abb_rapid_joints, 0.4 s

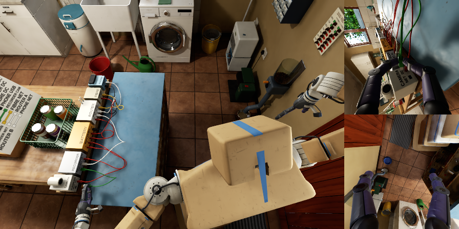R joints 10 131 7 129 -73 42 44, 226 -438 266, 0 0 -100, 0 100 0, 126, tips 0 -74 146, 0 74 147. L joints 85 130 -142 89 29 39 71, 167 657 84, 92 -2 -40, -40 7 -91, 5, tips 0 9 145, 0 -12 146. Torso joints 567. Base. Camera -54 227 1077, 47 -9 -88, -24 -97 -3
T_ROB_R: MoveAbsJ [10.5,131.3,6.5,129.1,-73.3,42.0,44.3], vmax, fine, tool0;
T_ROB_R: g_MoveTo 126.1;
T_ROB_R: Set_thumb [0.0,-74.4,146.1];
T_ROB_R: Set_index [0.0,73.6,146.7];
T_ROB_L: MoveAbsJ [85.4,129.7,-142.3,88.7,28.9,39.4,71.4], vmax, fine, tool0;
T_ROB_L: g_MoveTo 5.3;
T_ROB_L: Set_thumb [0.0,9.4,145.2];
T_ROB_L: Set_index [0.0,-12.5,146.1];
Set_torso [567.0];
Set_base [0.0,0.0,0.0];

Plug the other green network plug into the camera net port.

T_ROB_R: MoveAbsJ [10.5,131.4,6.6,129.2,-73.3,41.9,44.4], vmax, fine, tool0;
T_ROB_L: MoveAbsJ [121.1,137.9,-147.7,64.1,14.1,59.9,65.7], vmax, fine, tool0;
T_ROB_L: g_MoveTo 0.0;
T_ROB_L: Set_thumb [0.0,-12.9,132.8];
T_ROB_L: Set_index [0.0,23.3,124.1];
Set_base [0.0,-0.1,0.0];
